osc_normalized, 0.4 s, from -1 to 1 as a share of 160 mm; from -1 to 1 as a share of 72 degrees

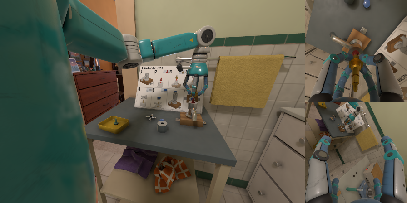R 382 -350 473, 42 81 -40, 91 -41 11, 126, tips 0 -73 123, 72 0 123, 0 72 123, -72 0 123. L 544 332 150, -1 0 -100, -45 89 1, 23, tips 0 18 122, 19 0 122, 0 -18 123, -18 0 122. Head 55 19. Camera 131 76 266, 55 77 -33, 81 -58 0

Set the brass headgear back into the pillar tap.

[0.000, 0.000, 0.000, 0.000, 0.000, 0.000, -1.00, 0.000, 0.000, 0.000, 0.000, 0.000, 0.000, 0.000, 0.000, 0.000, 0.000, 0.000, 0.000, -0.002, -0.004, -0.046, 0.000, 0.000, 0.000, 0.87, 0.000, 0.000, 0.000, 0.000, 0.000, 0.000, 0.000, 0.000, 0.000, 0.000, 0.000, 0.000, 0.000, 0.000]
